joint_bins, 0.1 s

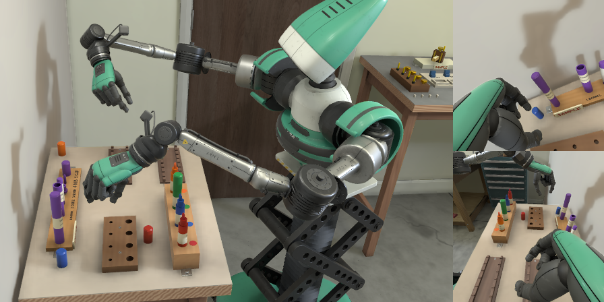R joints 97 49 -65 57 126 -102 -26, 530 -270 186, -48 31 -82, 53 85 0, 21, tips 15 22 124, 15 72 126, 7 43 74, -10 40 66, -22 39 60. L joints 95 27 -69 72 57 -65 40, 709 86 146, 17 -12 -98, -98 12 -18, 21, tips 15 -22 125, 15 -72 125, 7 -43 74, -10 -40 66, -21 -40 59. Torso joints 221. Base. Camera 956 1001 843, -45 -73 -51, -88 47 9

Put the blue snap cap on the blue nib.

128 128 128 128 128 128 128 55 128 128 128 128 128 128 128 128 128 128 128 128 128 128 128 124 119 130 107 124 140 131 56 128 128 128 128 128 128 128 128 128 128 128 128 128 128 128 128 128 128 128
